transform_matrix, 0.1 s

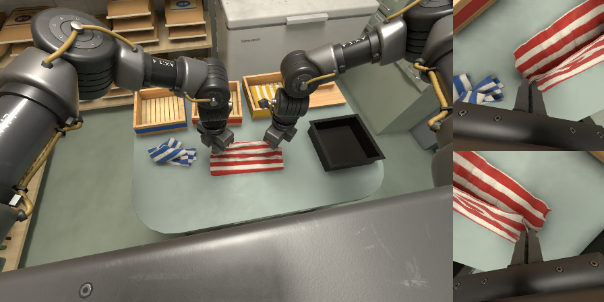R 446 -238 74, 0 0 -100, 65 -76 0, 3. L 467 -42 74, 0 1 -100, -79 -62 0, 3. Camera 115 -13 681, 48 -9 -87, -18 -98 0
right matrix: 0.759 0.652 0.001 0.446 0.652 -0.759 0.002 -0.238 0.002 -0.001 -1.000 0.074; gripper: 0.003
left matrix: 0.617 -0.787 -0.005 0.467 -0.787 -0.617 0.007 -0.042 -0.008 -0.001 -1.000 0.074; gripper: 0.003

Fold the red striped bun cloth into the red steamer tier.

right matrix: 0.763 0.647 0.005 0.456 0.647 -0.763 0.001 -0.239 0.004 0.002 -1.000 0.064; gripper: 0.000
left matrix: 0.617 -0.787 -0.002 0.477 -0.787 -0.617 0.006 -0.043 -0.006 -0.002 -1.000 0.064; gripper: 0.004
